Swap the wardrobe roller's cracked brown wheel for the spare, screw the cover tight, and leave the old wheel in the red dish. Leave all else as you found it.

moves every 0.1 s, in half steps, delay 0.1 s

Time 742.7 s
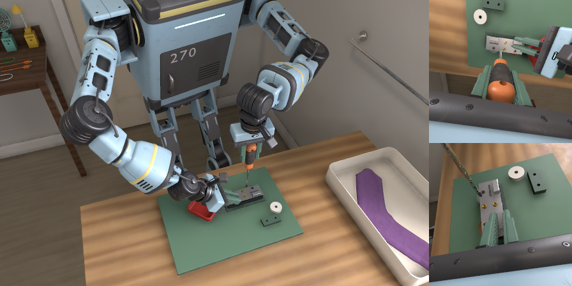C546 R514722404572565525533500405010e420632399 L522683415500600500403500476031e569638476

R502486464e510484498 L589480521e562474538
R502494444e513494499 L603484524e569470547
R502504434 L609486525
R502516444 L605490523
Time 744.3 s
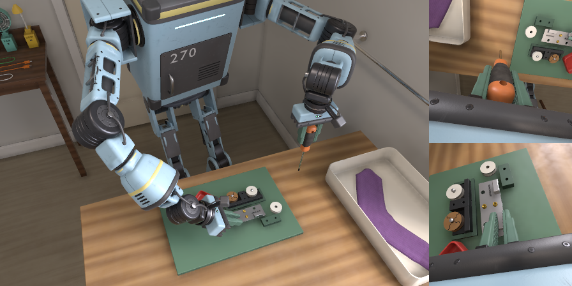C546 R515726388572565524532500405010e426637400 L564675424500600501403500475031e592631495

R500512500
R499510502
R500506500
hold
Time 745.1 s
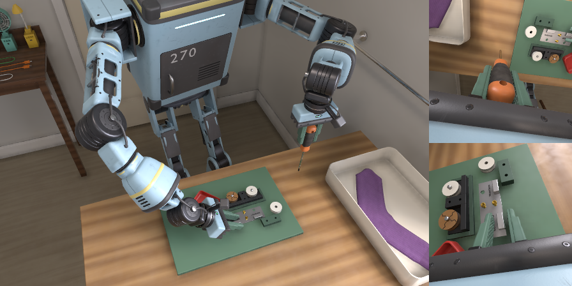C546 R515729388572564525532500405024e427640401 L564675424500600501403500475031e592632495

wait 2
R496492498
R494480499499500502522
R491466501499506502500
R490460509500512500500
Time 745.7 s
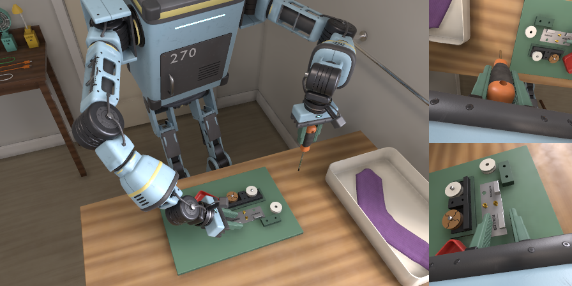C546 R514725388572565523530500405045e424636400 L564675424500600501403500475031e592631495

R491464522500528500500
R493476536499544502500
R493486547500554504500
R492490553500558504500
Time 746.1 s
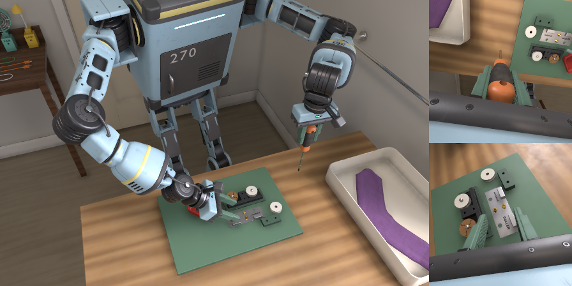C546 R512720395575566501502500400046e413632399 L564675424500600501403500475031e592632495

R492492555500560504500e461554514
R490494554500562504500
R489494550500560504500
R491496546498556504500
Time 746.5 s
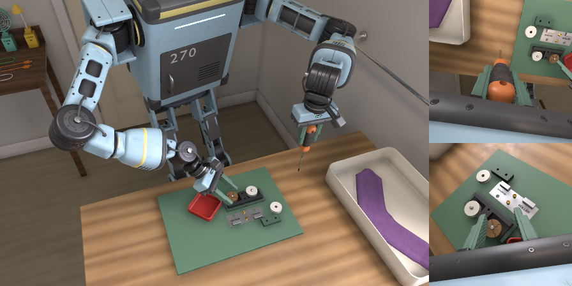C546 R510718407566569470458501409046e409644402 L564675424500600501403500475031e592632495

R495506533498544504500
R501514518499528502500
R505516504500514500500
R505516498
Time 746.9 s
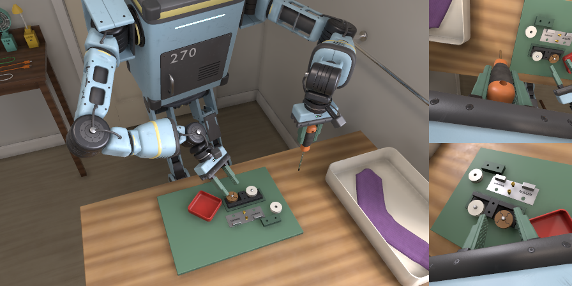C546 R510720412557570456439500421046e414651405 L564675424500600500403500475031e592632495

hold
hold
hold
R501506498
R502512496
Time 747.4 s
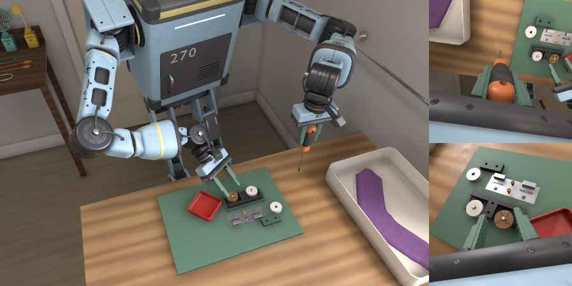C546 R510722412556569455438500422046e416653405 L564675424500600500403500475031e592631495

R502520494
R504524495
R503524497
R503520499
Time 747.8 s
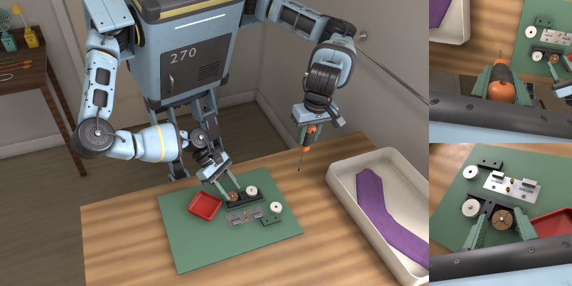C546 R511725411556569455438500421046e416655406 L564675424500600501403500475031e592632495

R501514498
R501508498
hold
hold
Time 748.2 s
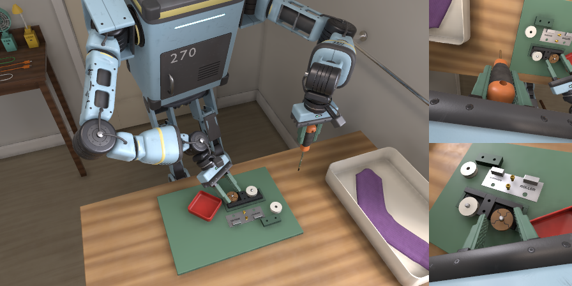C546 R511728410557569455438500421046e417656407 L564675424500600500403500475031e592631495

R499506497501500503460
R499506497501500503460
R499504497499502502461
hold
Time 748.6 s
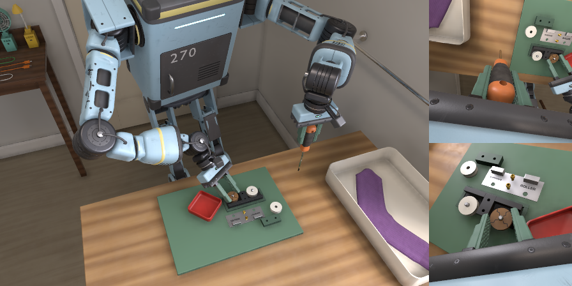C546 R511728411557569456438500421036e417656407 L564675424500600501403500475031e592632495

hold
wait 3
R501500498
R501494498
R501482498
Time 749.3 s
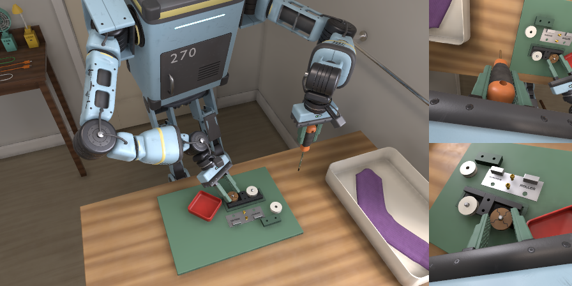C546 R511728410556570455438500422036e417656407 L564675424500600501403500475031e592632495

R498470499
R492462499500498500500
R481462498500496500500
R461472494500494500500
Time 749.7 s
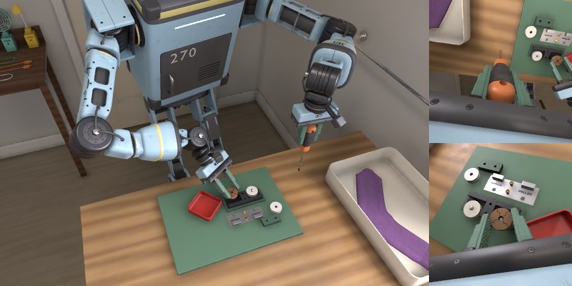C546 R510720410557570456439500421036e414652405 L564675424500600500403500475031e592631495

R440484494500492500500
R424492494500490500500
R417496491500490500500
R419500491500490500500
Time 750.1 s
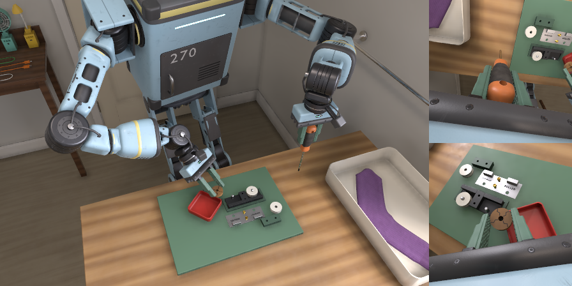C546 R494718409559570460444499417036e397646406 L564675424500600500403500475031e592632495

R424502494500490500500e420468518
R441502494500492500500
R463500495500494500500
R481500498
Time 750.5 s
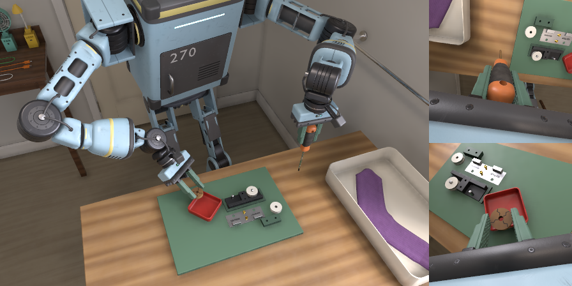C546 R481718407562570463450499414036e383641409 L564675424500600500403500475031e592631495

hold
hold
hold
R511504494
R522508485
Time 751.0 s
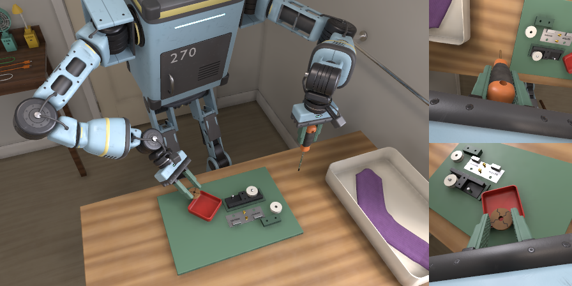C546 R480718407562570464450499414036e382640410 L564675424500600501403500475031e592631495

R533516479500498500500
R539522475
R530528480500498500500
R515530489
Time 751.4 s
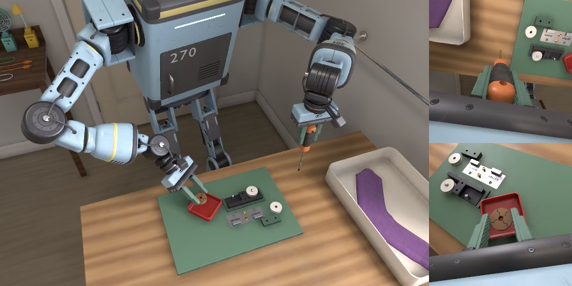C546 R488722403562570464451499413036e390643407 L564675424500600501403500475031e592631495

R506526496
R502522501
R500516500
R500510500
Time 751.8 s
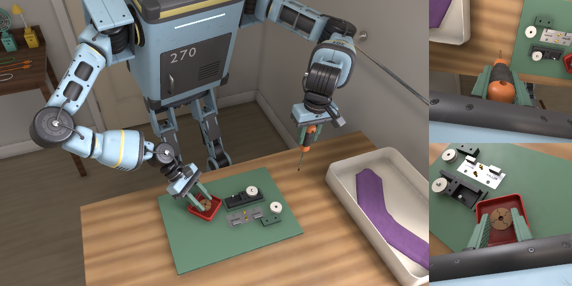C546 R489727402562570464451499413036e392646407 L564675424500600500403500475031e592631495

hold
R500500500500500500510
R500500500500500500508
hold
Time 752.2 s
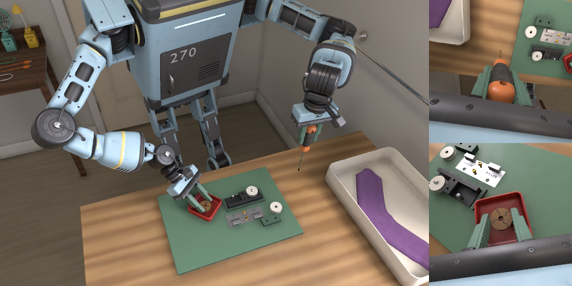C546 R489728402562570465451499413037e392647407 L564675424500600500403500475031e592631495

hold
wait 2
R500492500
R500482500
R500468500
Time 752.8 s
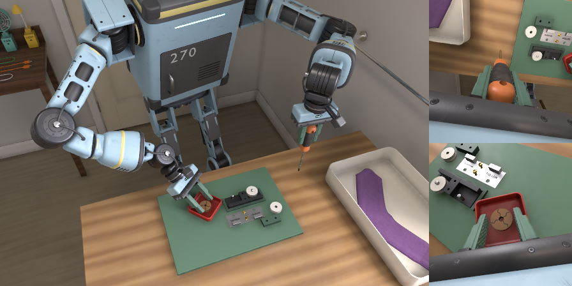C546 R489727402562570464451499413044e392646407 L564675424500600501403500475031e592631495

R506458501500502500500
R529458499500506500500
R552466501500508500500
R580480502500512500500
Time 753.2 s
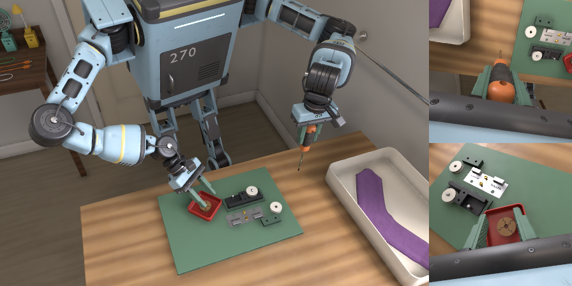C546 R493719402561570463449500414044e393642406 L564675424500600500403500475031e592631495

R598494501500518500500
R608502503500520500500e623524492
R608500501500520500500
R608498501500520500500
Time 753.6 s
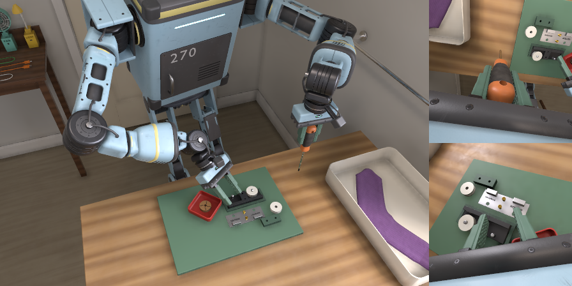C546 R518717402555570454437500423044e421647403 L564675424500600501403500475031e592632495

R606502502500520500500
R601504502500518500500
R591506500500516500500
R568514499500512500500
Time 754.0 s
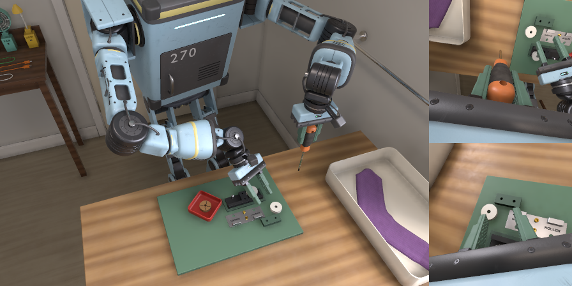C546 R539718402548570447427500432044e444652409 L564675424500600501403500475031e592631495

R543522497500508500500
R519522495
R507516494
R502508496
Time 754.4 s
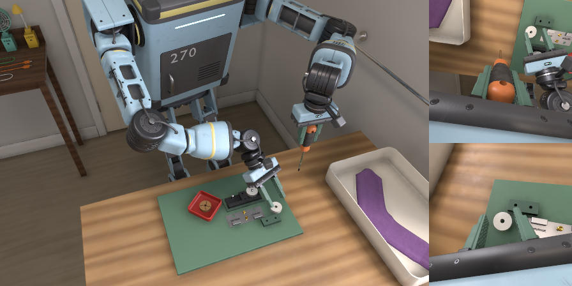C546 R545722401546570446424500435044e451654413 L564675424500600501403500475031e592631495

hold
hold
hold
R500506500
R500512500
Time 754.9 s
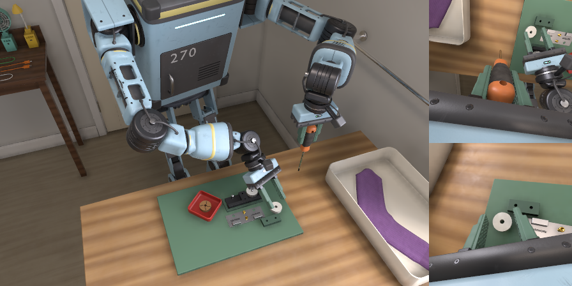C546 R546723401547570446424500435044e451655413 L564675424500600500403500475031e592631495

R502520501
R503524499
R503524499
R503520499
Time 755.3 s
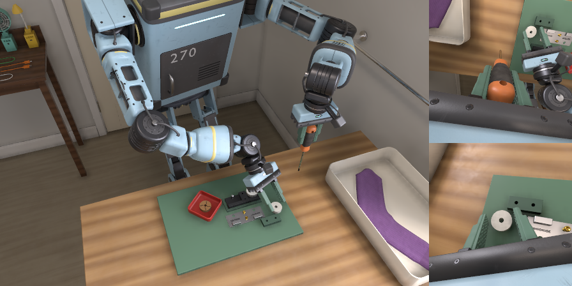C546 R546728400547570446424500435044e452657415 L564675424500600501403500475031e592631495

R502514501
R500508500
hold
hold
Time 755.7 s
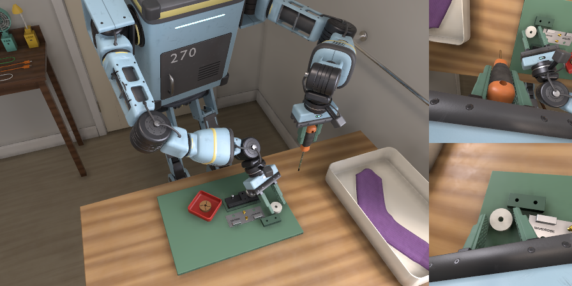C546 R546730400547570446424500435044e452658416 L564675424500600500403500475031e592631495

R500500500500500500460
R500500500500500500460
R500500500500500500460
R500500500500500500490
R500500500500500500490
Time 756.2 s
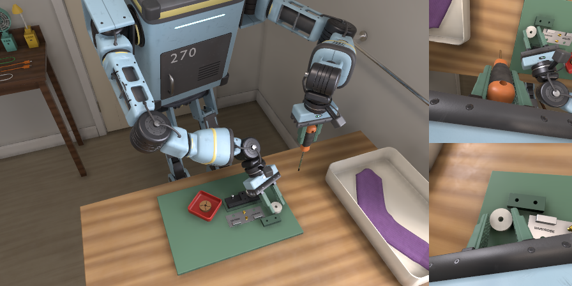C546 R546730400547570446424500435037e452658416 L564675424500600501403500475031e592631495

R500500500500500500490
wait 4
R500490500
R500478500
R496460500
R488452503500498500500
R463458510500494500500
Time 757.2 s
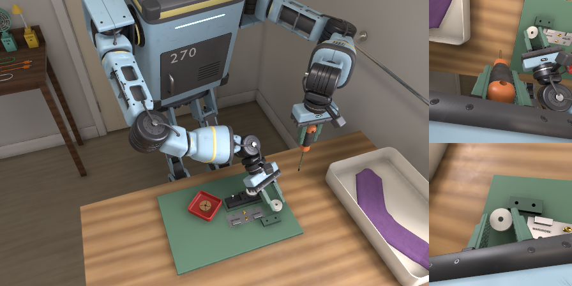C546 R546725401547570446424500435037e451656414 L564675424500600501403500475031e592631495

R434472517500490500500
R409488524500486500500e415482464
R397498528500484500500
R397502528500484500500
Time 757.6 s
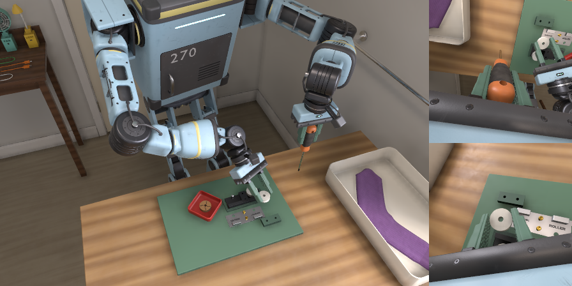C546 R530719405551570450430500428037e433651406 L564675424500600501403500475031e592632495

R406506527500484500500
R430514520500488500500
R460520511500494500500
R485520504
